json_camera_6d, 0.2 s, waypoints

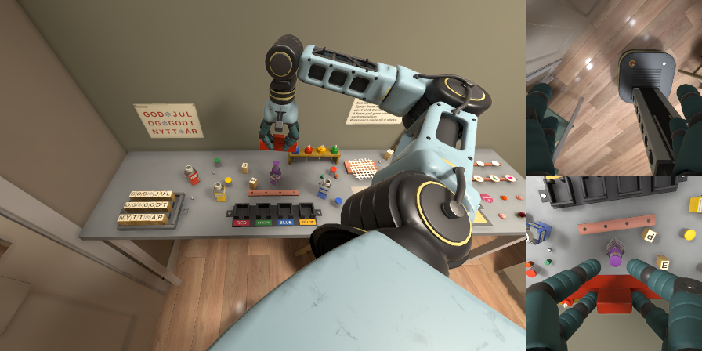R 44 -96 575, 0 64 77, -99 -8 7, 23, tips 19 -20 131, 19 19 131, -19 23 132, -19 -23 132. L -345 266 162, 0 64 77, 70 -55 46, 112, tips 19 66 131, 19 -66 131, -19 -66 131, -19 66 131. Base. Head -46 50. Camera 593, 0 -64 -77
{"right": {"position": [0.044, -0.096, 0.575], "rotation": [-0.108, 0.767, -0.632, -0.994, -0.083, 0.069], "gripper": 0.023, "thumb": [0.019, -0.020, 0.131], "index": [0.019, 0.019, 0.131], "middle": [-0.019, 0.023, 0.132], "ring": [-0.019, -0.023, 0.132]}, "left": {"position": [-0.345, 0.266, 0.162], "rotation": [-0.714, -0.536, 0.451, 0.701, -0.546, 0.459], "gripper": 0.112, "thumb": [0.019, 0.066, 0.131], "index": [0.019, -0.066, 0.131], "middle": [-0.019, -0.066, 0.131], "ring": [-0.019, 0.066, 0.131]}, "base": [0.000, 0.000, 0.000], "head": [-0.794, 0.873]}

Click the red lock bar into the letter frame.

{"right": {"position": [-0.033, -0.086, 0.538], "rotation": [0.322, 0.725, -0.609, -0.947, 0.247, -0.207], "gripper": 0.023, "thumb": [0.019, -0.020, 0.131], "index": [0.019, 0.020, 0.131], "middle": [-0.019, 0.010, 0.128], "ring": [-0.019, -0.011, 0.128]}, "left": {"position": [-0.346, 0.266, 0.162], "rotation": [-0.714, -0.536, 0.451, 0.700, -0.547, 0.458], "gripper": 0.112, "thumb": [0.019, 0.066, 0.131], "index": [0.019, -0.066, 0.131], "middle": [-0.019, -0.066, 0.131], "ring": [-0.019, 0.066, 0.131]}, "base": [0.000, 0.000, 0.000], "head": [-0.793, 0.873]}
